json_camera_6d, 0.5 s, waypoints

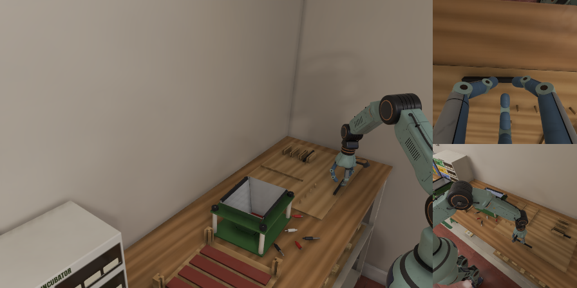R 586 173 1624, -2 90 44, -90 17 -40, 30, tips 0 -23 146, 20 12 147, -20 12 146. Base. Camera 1739, 2 -90 -44
{"arm": {"position": [0.586, 0.173, 1.624], "rotation": [0.438, 0.406, -0.802, -0.899, 0.174, -0.403], "gripper": 0.030, "thumb": [0.000, -0.023, 0.146], "index": [0.020, 0.012, 0.147], "middle": [-0.020, 0.012, 0.146]}, "base": [0.000, 0.000, 0.000]}

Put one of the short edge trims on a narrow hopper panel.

{"arm": {"position": [0.582, 0.207, 1.645], "rotation": [0.430, 0.400, -0.810, -0.903, 0.172, -0.395], "gripper": 0.030, "thumb": [0.000, -0.023, 0.146], "index": [0.020, 0.012, 0.147], "middle": [-0.020, 0.012, 0.146]}, "base": [0.000, 0.000, 0.000]}
